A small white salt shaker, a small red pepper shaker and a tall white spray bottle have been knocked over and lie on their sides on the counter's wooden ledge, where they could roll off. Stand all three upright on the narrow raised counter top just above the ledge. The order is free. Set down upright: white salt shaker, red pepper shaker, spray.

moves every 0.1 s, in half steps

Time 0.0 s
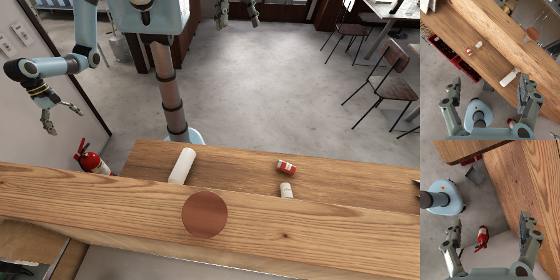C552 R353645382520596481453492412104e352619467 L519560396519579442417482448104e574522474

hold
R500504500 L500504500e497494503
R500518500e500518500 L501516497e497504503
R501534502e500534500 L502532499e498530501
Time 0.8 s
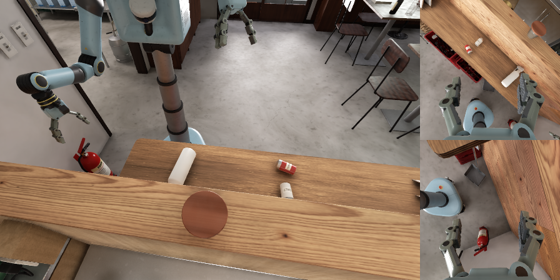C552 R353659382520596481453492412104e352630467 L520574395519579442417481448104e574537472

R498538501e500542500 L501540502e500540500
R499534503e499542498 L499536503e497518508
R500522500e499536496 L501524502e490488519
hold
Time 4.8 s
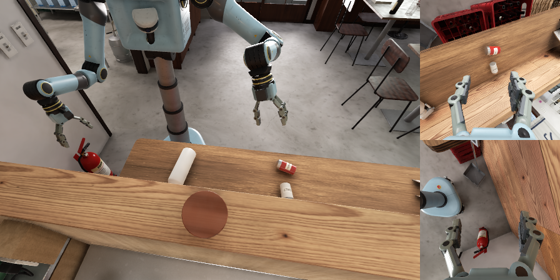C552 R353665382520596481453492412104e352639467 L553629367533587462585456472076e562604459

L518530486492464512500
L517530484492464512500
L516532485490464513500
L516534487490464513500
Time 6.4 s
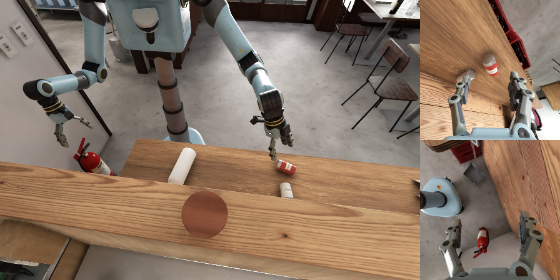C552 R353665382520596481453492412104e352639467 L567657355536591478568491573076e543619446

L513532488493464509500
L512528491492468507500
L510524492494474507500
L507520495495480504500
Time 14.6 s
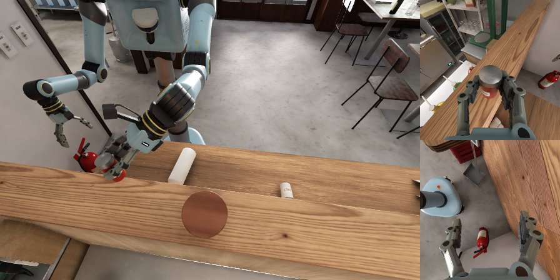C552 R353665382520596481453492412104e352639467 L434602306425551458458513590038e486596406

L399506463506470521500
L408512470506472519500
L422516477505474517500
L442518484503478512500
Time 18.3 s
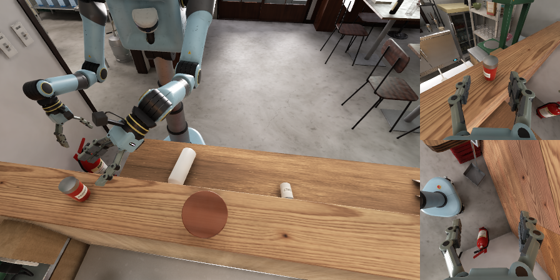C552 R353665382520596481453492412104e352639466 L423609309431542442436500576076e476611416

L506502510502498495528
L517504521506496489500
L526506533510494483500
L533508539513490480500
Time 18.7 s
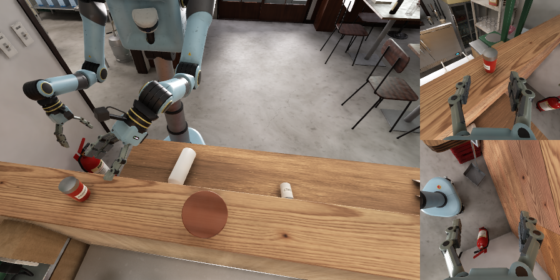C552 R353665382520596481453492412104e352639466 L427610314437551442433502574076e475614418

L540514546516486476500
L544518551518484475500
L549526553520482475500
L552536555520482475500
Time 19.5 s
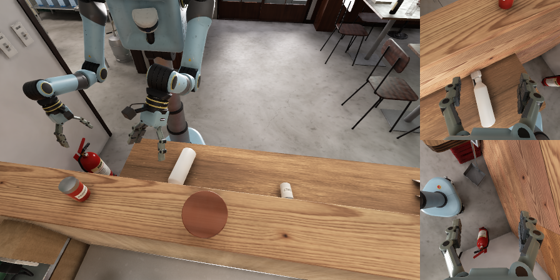C552 R353665382521596481453492412104e352639466 L449627336472582449418508557104e474626429

L562572553522482485500
L559574552521484487500
L555578547519484488500
L553582541517486489500
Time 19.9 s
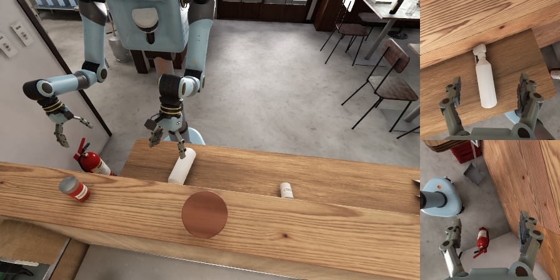C552 R353665382520596481453492412104e352639466 L461644347486590459412508548104e478633436

L543578532515486490500
L532570522512486493500
L522556513510486498500
L514544509506488500500
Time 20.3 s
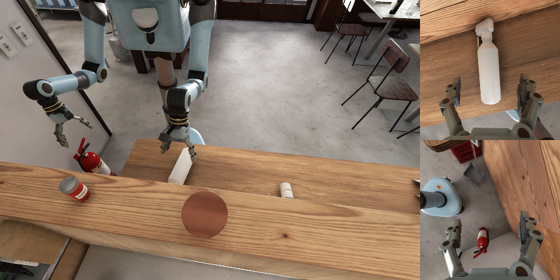C552 R353665382520596481453492412104e352639467 L468658351492594466408507539104e482637442

L508522503
hold
hold
hold
L496526491
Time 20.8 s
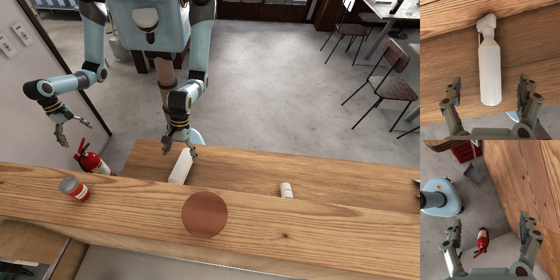C552 R353665382520596481453492412104e352639467 L468659351493594466408507538104e483637443

L493552481501498502500
L493564477
L493562477
L494550481
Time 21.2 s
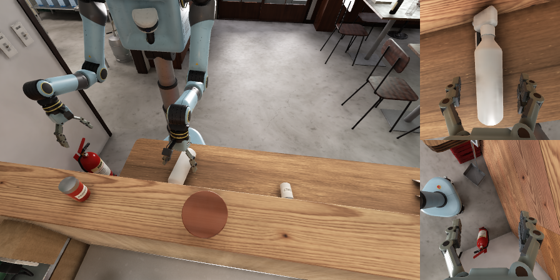C552 R353665382520596481453492412104e352639467 L467672346493594466407506537104e482637442

L497534486
L500516494
hold
hold
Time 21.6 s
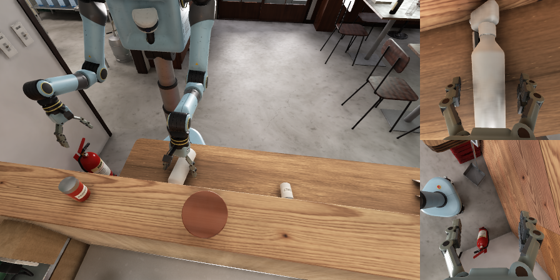C552 R353665382520596481453492412104e352639467 L467677344493594466407506537104e482636441

L500500500500500500460
L500500500500500500460
L500498500500500500460
L500498500500500500460
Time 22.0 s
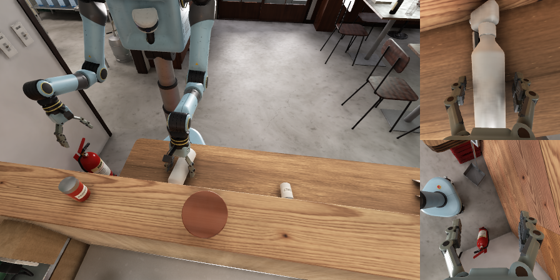C552 R353665382520596481453492412104e352639467 L467677344493594466407506537082e482636441

hold
hold
L499500503
hold
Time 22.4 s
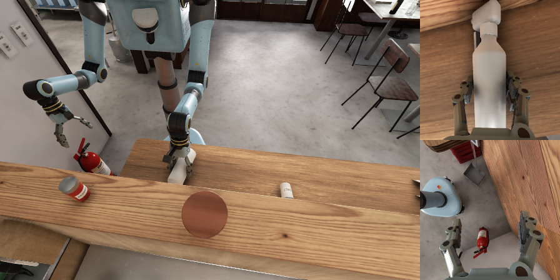C552 R353665382520596481453492412104e352639466 L467677344493594466407506537061e482636441

hold
hold
L504480509499500496500
L507462517498500494500
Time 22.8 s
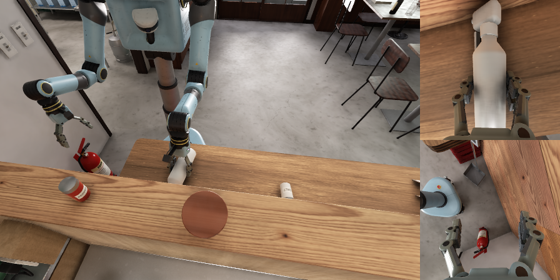C552 R353665382520596481453492412104e352639467 L467676345494594466407507537061e482637442

L508444520495500493500
L512434519495500493500
L513426510495500493500
L513422501
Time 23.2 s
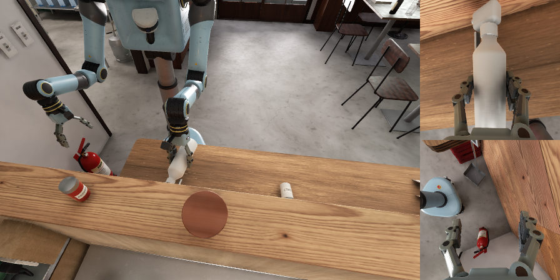C552 R353665382520596481453492412104e352639466 L469663349498593463408513537061e481638444

L514420497497500499500
L514420499496500500500
L514422503488504503500
L511426506481508506500
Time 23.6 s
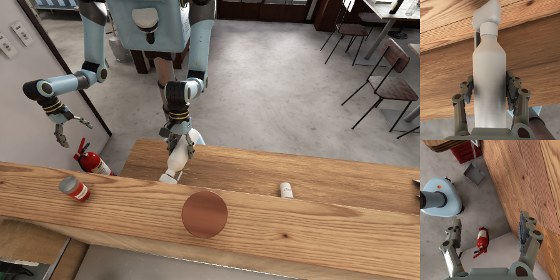C552 R353665382520596481453492412104e352639466 L472648348497591459408514538061e483636440

L509434507473510509500
L507440506468512511500
L503440501464512512500
L499434496464512512500
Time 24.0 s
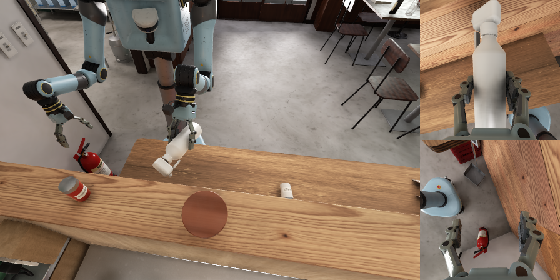C552 R353665382521596481453492412104e352639466 L473635349487579440411516542061e490639445

L493430492466512512500
L490428487467512513500
L484426476467514515500
L480424467468516517500
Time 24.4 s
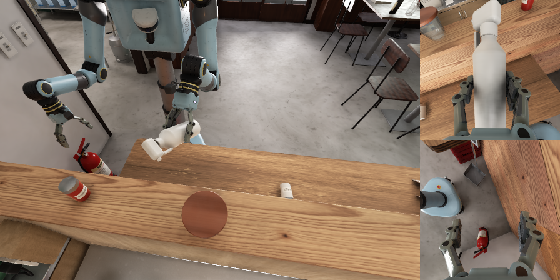C552 R353665382520596481453492412104e352639466 L470620346473560425413519546061e498639446

L477424453470516521500
L473430444472518522500
L472434440472520522500
L470440441471520520500
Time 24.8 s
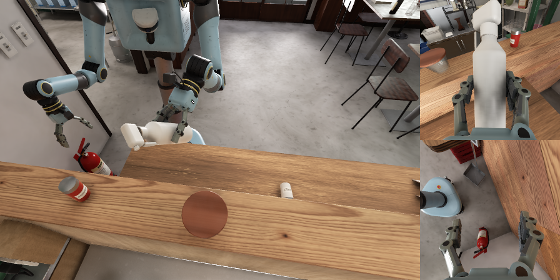C552 R353665382520596481453492412104e352639467 L464606334455539419417516554061e503635440

L471444443471518520500
L469448444471518520500
L467450444470516521500
L467452444470512523500
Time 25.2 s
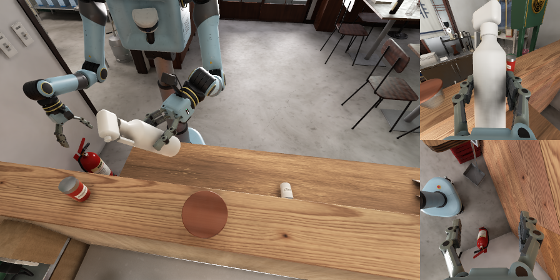C552 R353665382520596481453492412104e352639467 L458595322440514421423516561061e501630433

L466456442473510524500
L464460441474508526500
L459470441475504529500
L455484442480502532500
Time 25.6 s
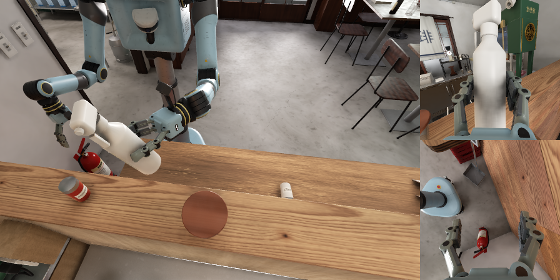C552 R353665382520596481453492412104e352639467 L450587309435486425424514564061e494624425

L457504446486496529500
L460516454491492527500
L466524464497492520504
L474520474501494514500
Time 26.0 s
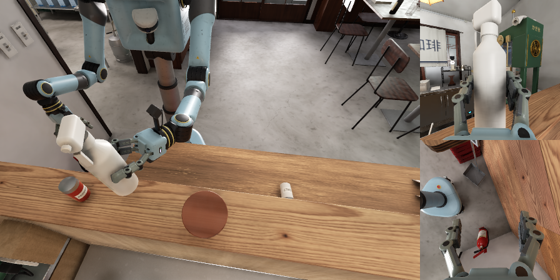C552 R353665382520596481453492412104e352639467 L442589299443468425420503560061e484619420

L484512487501496508500
hold
hold
hold
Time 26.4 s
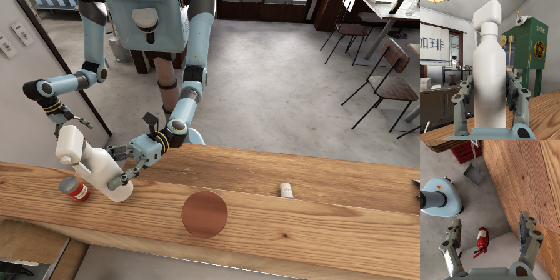C552 R353665382520596481453492412104e352639466 L440591297445466424419500558061e482617419

hold
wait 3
L499494503
hold
hold
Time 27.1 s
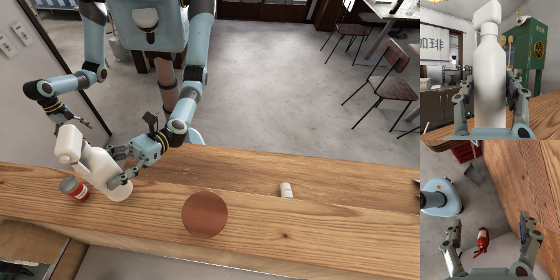C552 R353665382520596481453492412104e352639467 L440591297445466424419500558061e482617419

L500496504
hold
L499500503
L496514501497500499500
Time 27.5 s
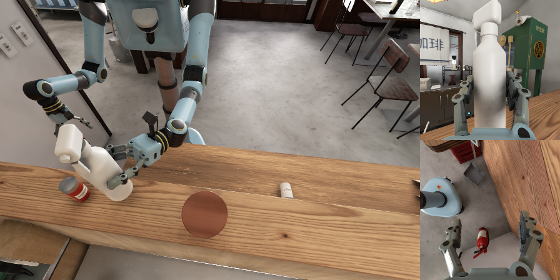C552 R353665382520596481453492412104e352639467 L440591297445466424419500558061e482617419

L494528502494500496500
L497532503494500496500
L497528503497500497500
L498518501
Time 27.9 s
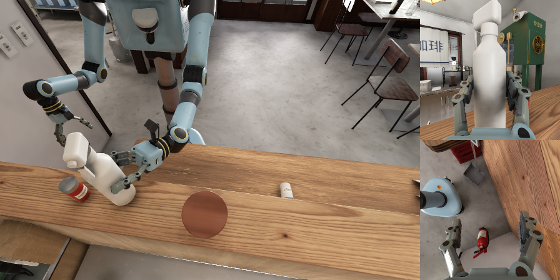C552 R353665382520596481453492412104e352639467 L439598297444465425419504558061e482617419

L498510501499500498500
hold
hold
hold
hold
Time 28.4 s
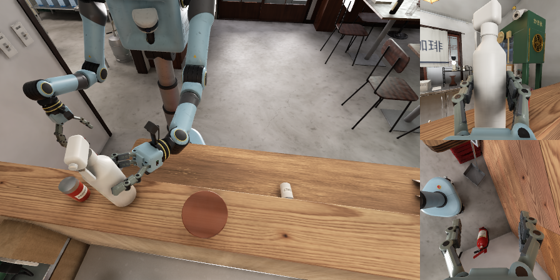C552 R353665382520596481453492412104e352639467 L439599297444465425419505558061e482617419

L501498502500500500540
L501498502500500500540
L501498502500500500540
hold
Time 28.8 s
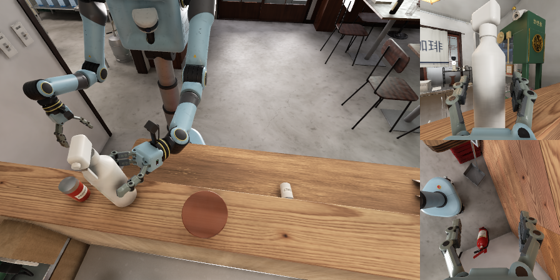C552 R353665382520596481453492412104e352639467 L439599297444465425419505558090e482617419

hold
hold
L502500506
L515500522
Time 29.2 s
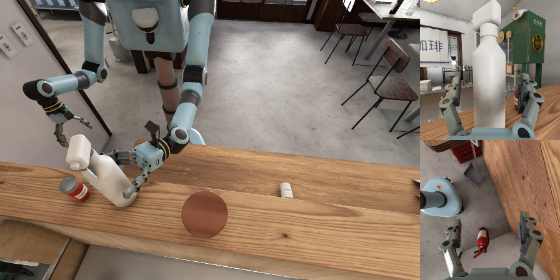C552 R353665382520596481453492412104e352639467 L439599298444465425419504558104e482617419

L531500539
L544498556
L549496562498500501500
L543498560
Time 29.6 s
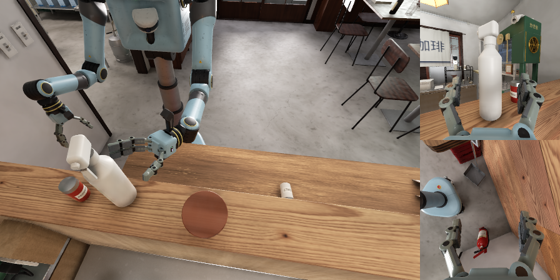C552 R353665382521596481453492412104e352639466 L448599310444466425419505558104e488628429

L535498549
L517498527
L506498509
hold
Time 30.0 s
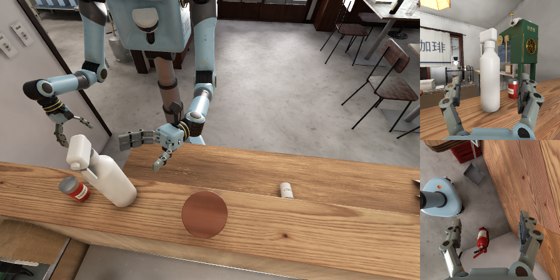C552 R353665382520596481453492412104e352639466 L451599314444465425419505558104e492633435

hold
hold
hold
L503500501
L502502499
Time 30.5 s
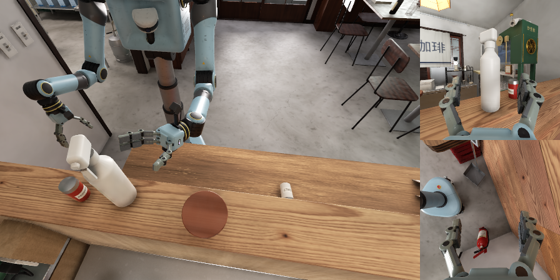C552 R353665382520596481453492412104e352639466 L452599314444465425419505558104e492633435

L502502499
hold
hold
L513504506504502494500
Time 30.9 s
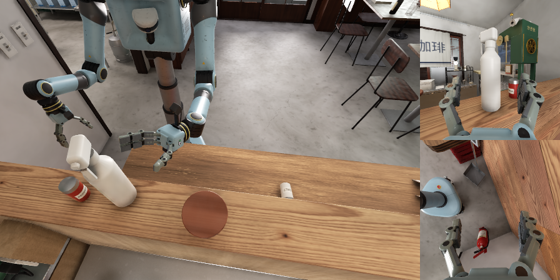C552 R353665382520596481453492412104e352639466 L452600314444465425419505559104e492633435

L529510508508504488500
L544514513512504482500
L552516516517504478500
L561520517522502474500
